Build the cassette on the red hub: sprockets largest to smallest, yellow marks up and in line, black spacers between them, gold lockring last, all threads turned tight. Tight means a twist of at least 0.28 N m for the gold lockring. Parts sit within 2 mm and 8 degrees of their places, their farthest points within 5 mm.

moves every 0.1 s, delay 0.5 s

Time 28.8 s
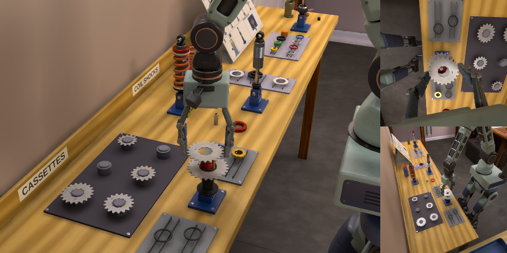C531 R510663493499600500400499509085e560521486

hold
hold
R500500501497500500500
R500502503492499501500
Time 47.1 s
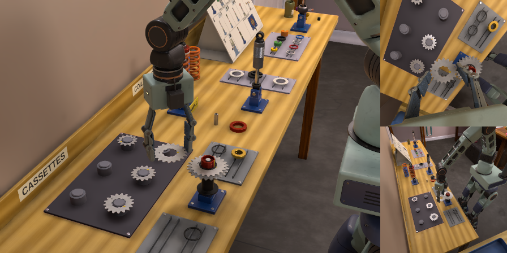C531 R491661492500600500594501533078e545528463

R503508500
R501503500500500500500
R500500500
hold
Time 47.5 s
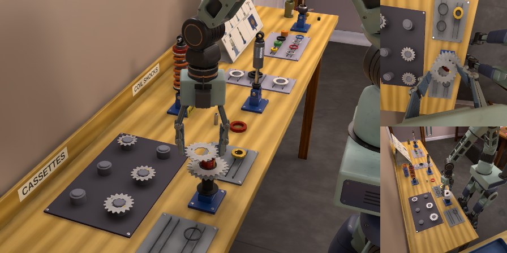C531 R508661492500600500600500498078e554522462

hold
hold
hold
R500501499503500500500
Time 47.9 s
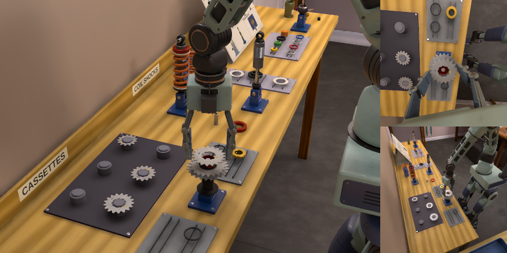C531 R511664492501600500600499494078e552523462

R499502498509499500500
R499503496513499499500
R499503497510500499500
R500503499506500500500
R500502502
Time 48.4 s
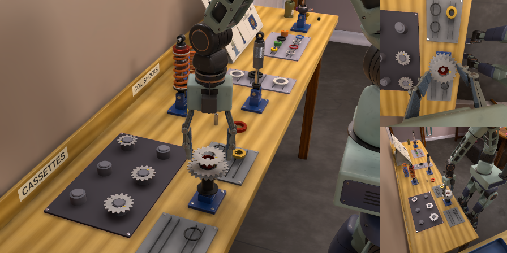C531 R511664492500600500600500494078e552523462

R499501503
R500501503
R501501502499500500500
R500501501497500500500
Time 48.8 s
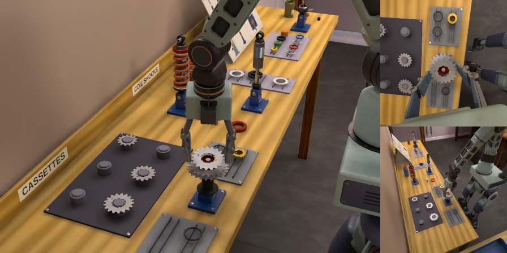C531 R511666491501599515600500495078e552525452

R500502502494500500500
R500503502491500500500
R500503502490500501500
R500504501493500501500
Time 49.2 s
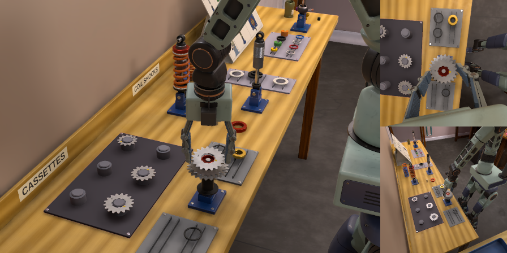C531 R511666492501599516600500495078e551525451

R500505500
R500506500
R500506500500500500500
R500504500
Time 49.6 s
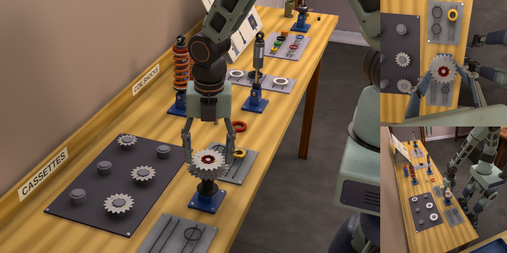C531 R511667492501600505600499495078e550525459

hold
hold
R500501500500500500510
R500501500500500500507
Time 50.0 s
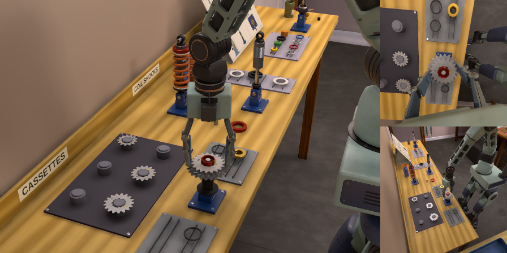C531 R511670492500600500600500495078e549525464

hold
hold
R500497500
R500491500
R499483495500501500500
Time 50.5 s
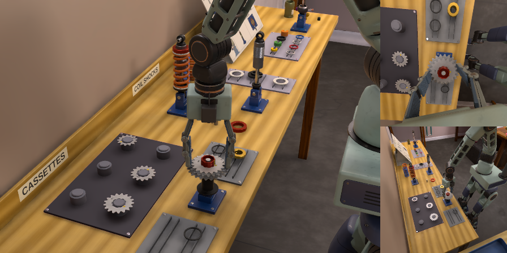C531 R511670492500600500600500495078e548526464

R496476487500504500500
R493479474500507500500
R489491460500509500500
R487506454500510500500
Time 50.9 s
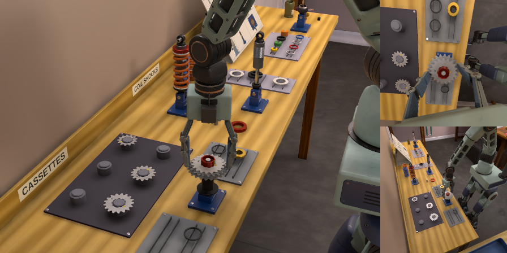C531 R511670492500600500600500495085e548526464

R487518455500510500500
R489528461500510500464e480518474
R491537467499510500500e473524477
R493541476499509500500e472525485
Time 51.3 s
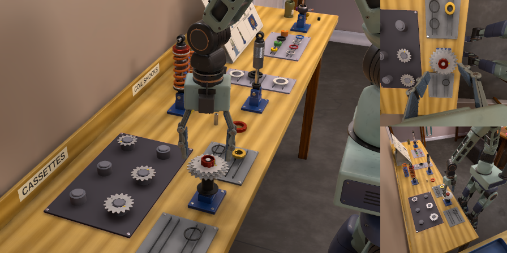C531 R509661487500600500599500489085e555521459

R495540485499509501500
R497533492500506501500
R499524497500503501500
R500514499
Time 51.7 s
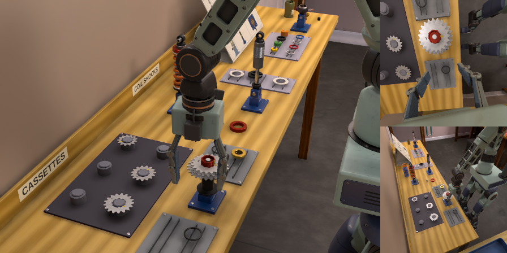C531 R504668467500600501597500474084e551526448

R500506500
hold
R500500500
hold
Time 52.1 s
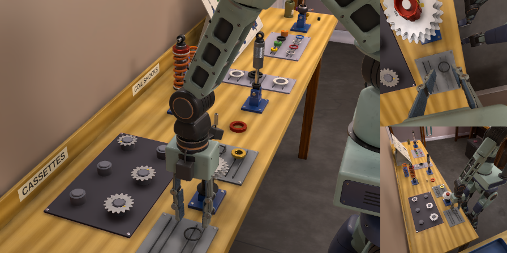C531 R502685460501600501593500462049e539537442

hold
R500505500
R501510500
R501511500
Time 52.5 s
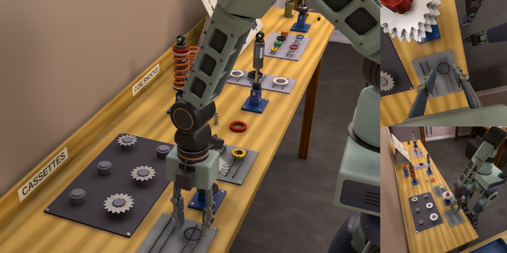C531 R502689459500600500592500462049e537540443

R500508500
R500504500
hold
hold
R500500500500500500487
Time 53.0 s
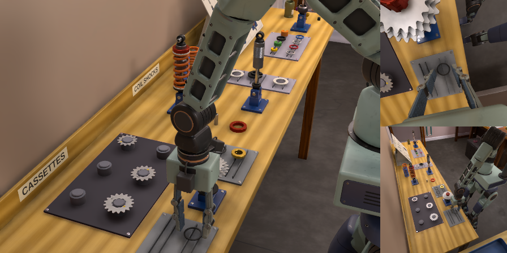C531 R502691459500600500592500461049e535541444

hold
hold
hold
hold
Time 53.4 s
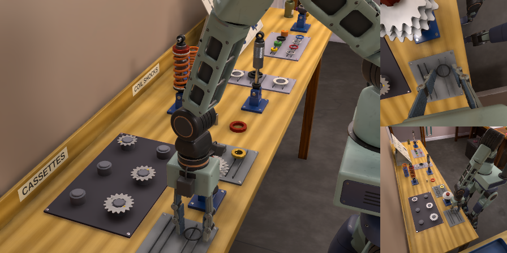C531 R502693459500600500592500462049e534542444

hold
hold
hold
R500494500
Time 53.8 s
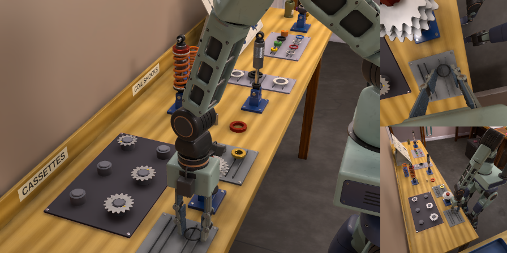C531 R502693459500600500592500462040e534542444

R500487500
R501476502
R502467505
R504458511
R505453518
R507455526500501499500
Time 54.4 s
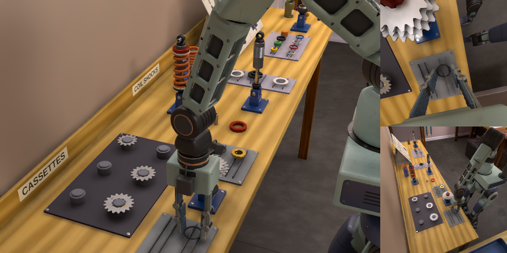C531 R502691459500600500592500461040e534542444

R510462533
R512473541
R513484547
R512494544
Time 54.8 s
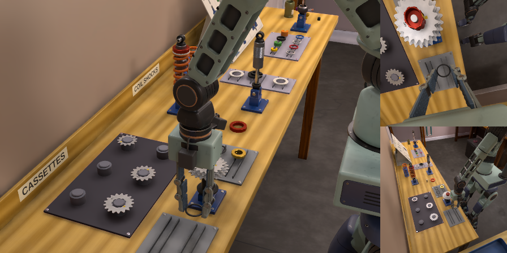C531 R503675463499600500592501462040e544532444

R510501536
R506507522
R503511511
R501508504
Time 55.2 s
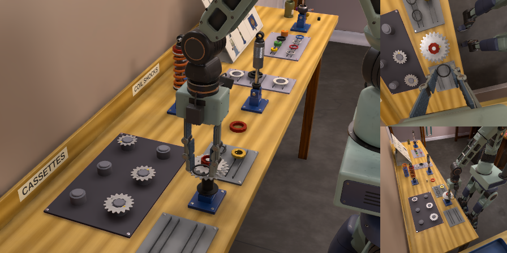C531 R507661478500600500592500461040e556523451

R500504501
hold
hold
hold
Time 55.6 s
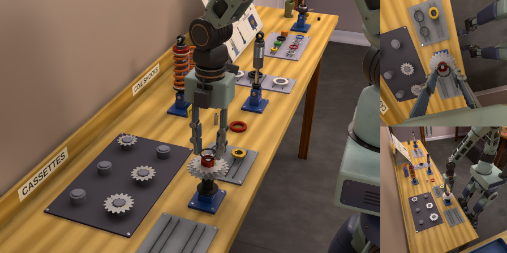C531 R511662492500600500592500461040e554522459

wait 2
R499501500502500499500
R498502498505500497500
R498503496508500496500
R498503497507500497500
R499503499504500499500
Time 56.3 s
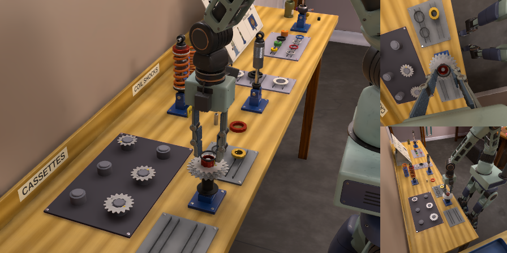C531 R511663492500600500592500461040e552523459

R500502501
R501501502
R501501502499500501500
R501501502498500501500
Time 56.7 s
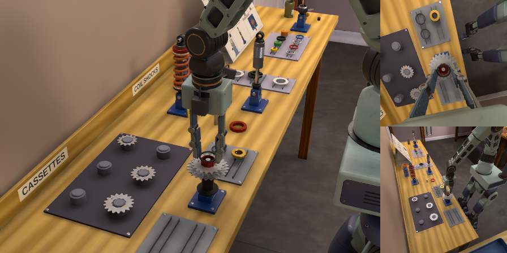C531 R510664491504600507592499461040e551525454

R501502502496500501500
R501503501494500502500
R500505501494500503500
R500505501
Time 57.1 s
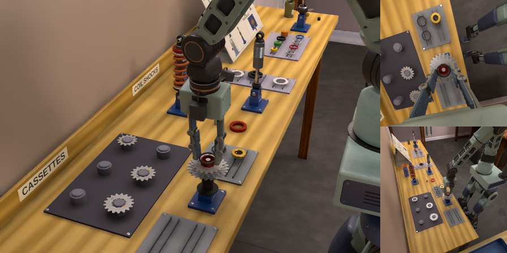C531 R510665492505599510592500461040e550526451

R500505500498500501500
R500505500
R500503501499500501500
R500501500
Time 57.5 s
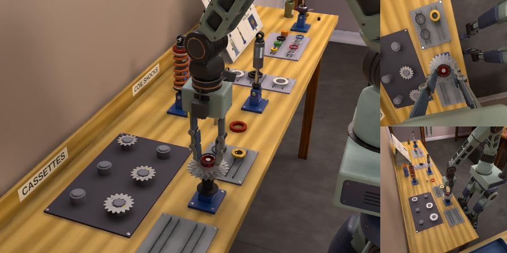C531 R511666492502600505592500461040e550525456

R500501500500500500500
hold
R500501500500500500510
R500501500500500500508
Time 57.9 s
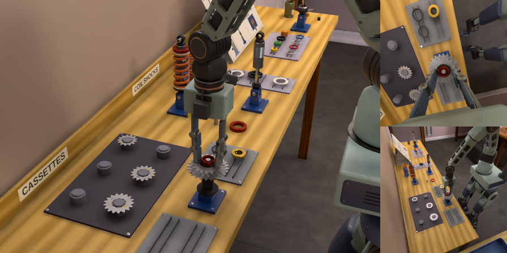C531 R511668492500600501592500461040e549526460

hold
hold
R500500500500500500533
R500495500
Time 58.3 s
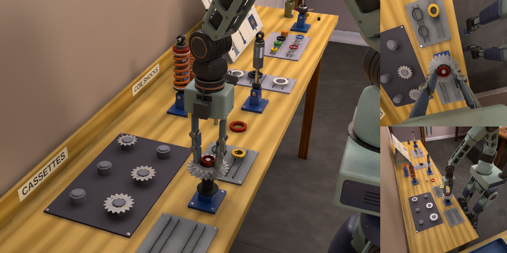C531 R511668492500600500592500461040e549526461

R498488499
R488481497
R476480495
R463490492500499499500
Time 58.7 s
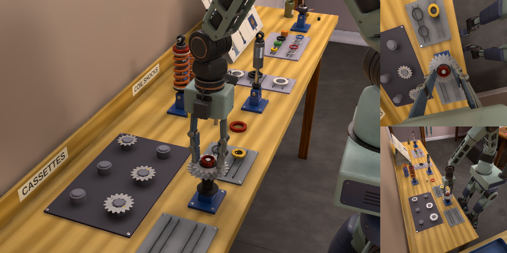C531 R511668492500600500592500461048e549526461

R455502491
R451510490500499500500
R451514490500499501500
R453518490500498501500
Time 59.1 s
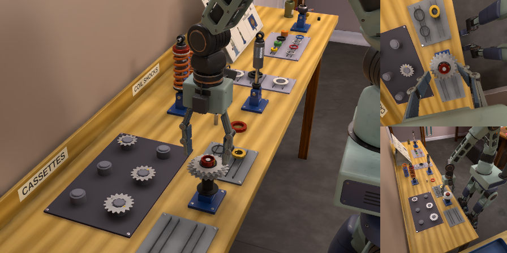C531 R508663492500600500592500461081e551524459

R454522491
R456524491
R459525492500499501500
R465528493
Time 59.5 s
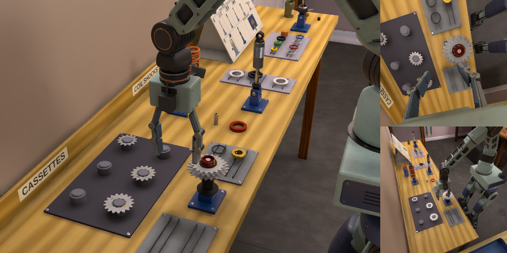C531 R493662488501600500592499462081e543531455

R475528496500499502500
R486523498
R495517500
R499509500
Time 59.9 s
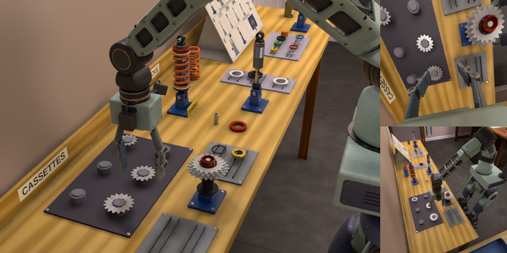C531 R470672483501600500593499463081e529545453

R500504500
hold
hold
hold
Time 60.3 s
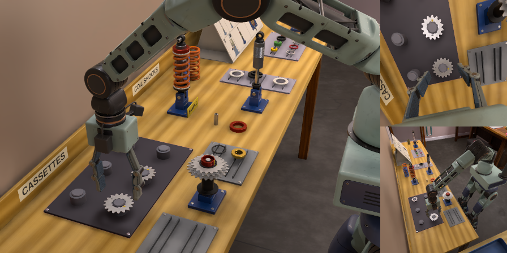C531 R459683481501600500594499465081e521557453

R500505500
R500511500
R500512500
R500509500
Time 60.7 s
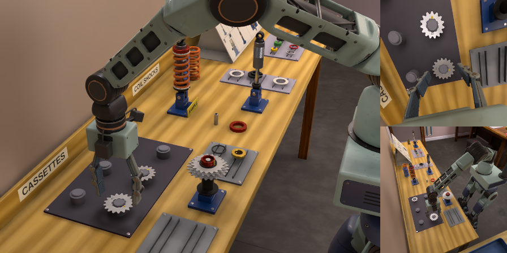C531 R459686481500600500594500465081e520559454

R500505500
hold
hold
R501500500500500500483
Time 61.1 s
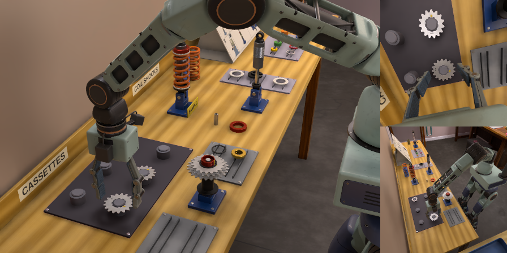C531 R459689481500600500594500465081e519560454

hold
R500500500
hold
hold
hold
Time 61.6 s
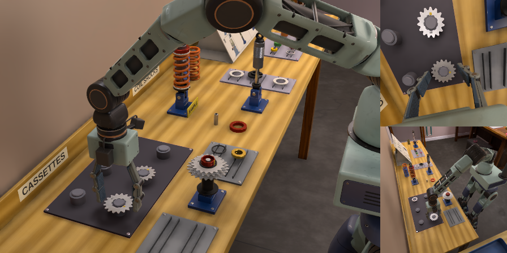C531 R459691481500600500594500465081e518562454

hold
hold
R500495500
R501488500e503494495
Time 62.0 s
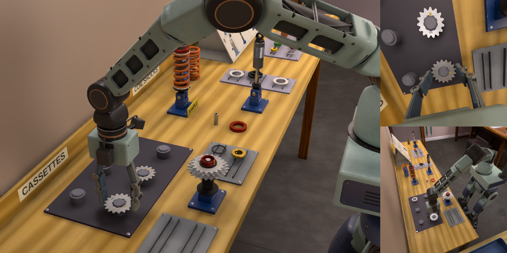C531 R459691481500600500594500465070e518562454

R505477501500498500500
R511469502500496499500
R524466506500494499500
R536467508500492500500
R543469508500491500500
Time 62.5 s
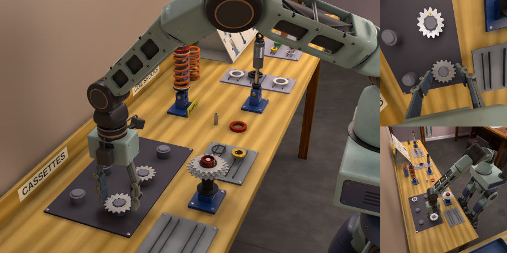C531 R459690481500600500594500465070e519561454

R544471508500492499500
R545475509500491498500
R548480510500491498500
R550487511500492499500
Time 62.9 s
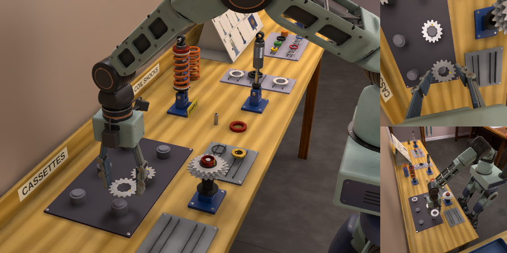C531 R464678482500600500595500470069e525551453

R549493511500492499500
R543498510500493499500
R535502508500495498500
R522507505500497499500
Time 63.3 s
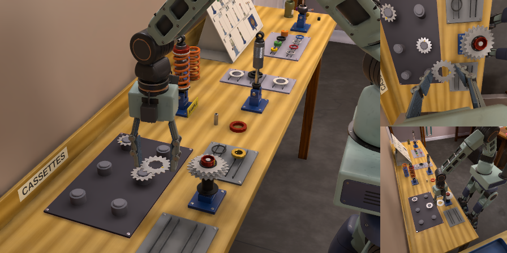C531 R483665486499600500599501483069e539533456

R512511503
R505508501
R500503500
hold
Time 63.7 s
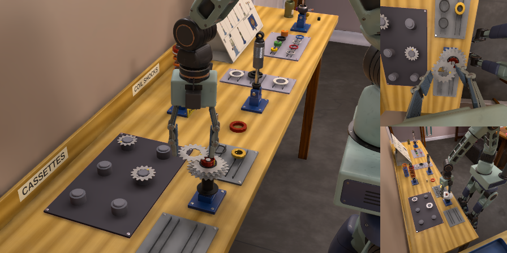C531 R504661491499600500600501495069e552523461

hold
R500500500
hold
hold
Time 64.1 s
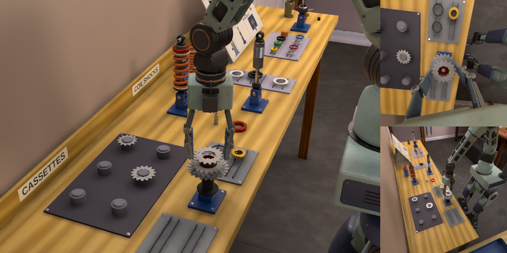C531 R511664493500600500600500498070e553522464

R500501499503500499500
R500502498509500499500
R500503496512499500500
R500503496510499500500
R500503499506500500500
R499502502
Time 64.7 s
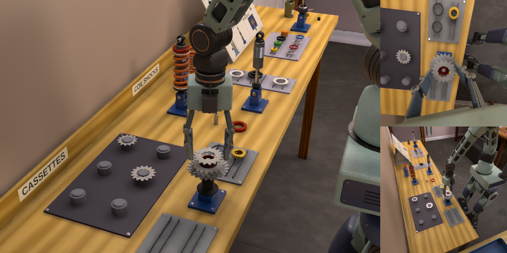C531 R511664493500600500600500498069e553523464

R499501503
R500501502
R501501501
R501501501497500500500
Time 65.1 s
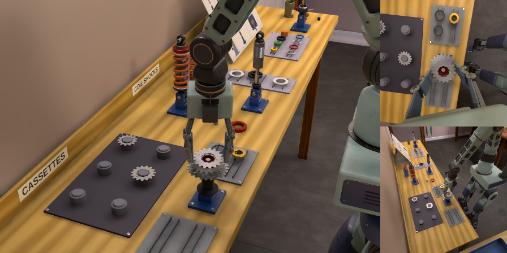C531 R511666491500599514600500499069e552524454

R500501502494500500500
R500502502491500500500
R500503502490500500500
R500505501493500500500
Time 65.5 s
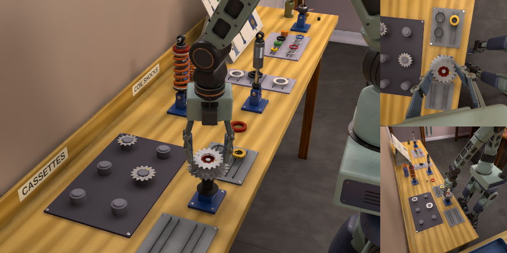C531 R511666492500599515600500499070e551525452

R500506501497500500500
R500504500
R500501500500500500500
hold
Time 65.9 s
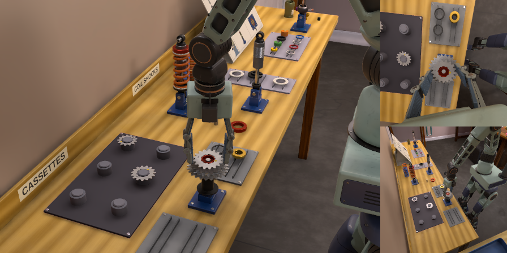C531 R511667492500600507600500499070e551524459

hold
R500501500500500500510
R500501500500500500507
hold
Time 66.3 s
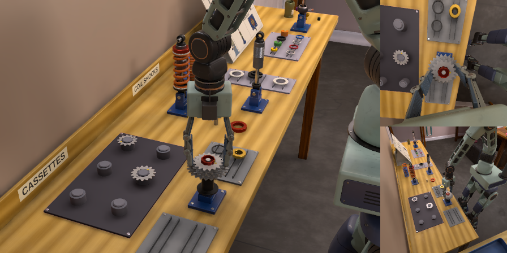C531 R511669493500600500600500499070e549525465

hold
R500499500
R500493500
R500486503500501500500
R502481513500504500500
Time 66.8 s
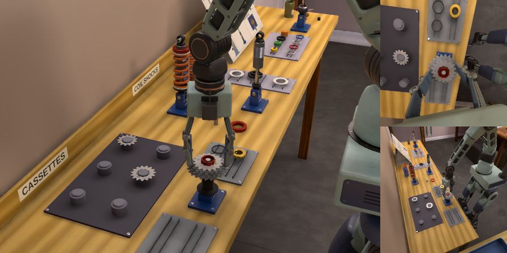C531 R511669493500600500600500499077e549525465

R503481525500507500500
R505491539500509500500
R506504547500510500500
R505517547500511500500
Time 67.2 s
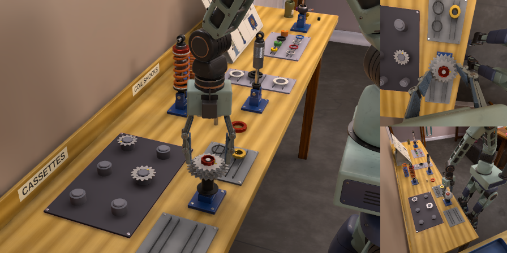C531 R511667493500600500600500499077e550524465

R505526543500512499472
R505534536500511500500
R503539529501510500500
R502538521501510500500
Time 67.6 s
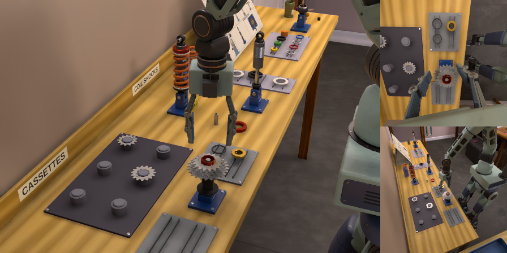C531 R512661506500600500599500488077e553522468

R501535513501508501500
R501526506501504501500
R501517502
R500508501
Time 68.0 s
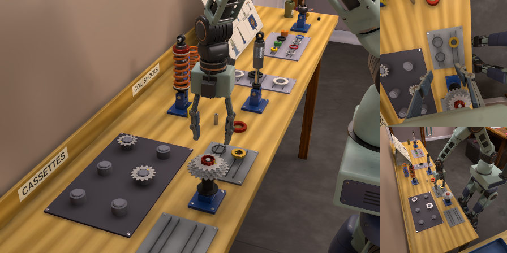C531 R514672522500600499596499473068e543530480

R500503500
hold
hold
hold
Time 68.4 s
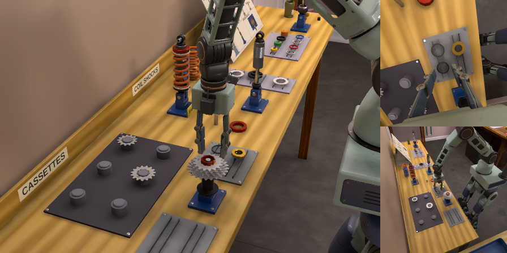C531 R514687528500600500592499462049e535541490

R499505500
R499510499
R499510499
R500508500
hold
